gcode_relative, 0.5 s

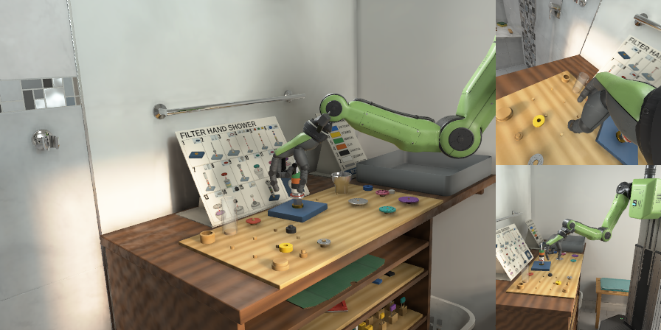R 628 -131 143, 5 20 -98, 97 -23 0, 29, tips 15 17 124, 15 77 125, 6 44 74, -10 40 66. Base. Camera 513 915 427, 19 -96 -21, -98 -19 -6

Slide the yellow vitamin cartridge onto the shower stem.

G91 G1 X1.9 Y66.2 Z-66.2 A0.2 B-0.1 C8.6 S28.6
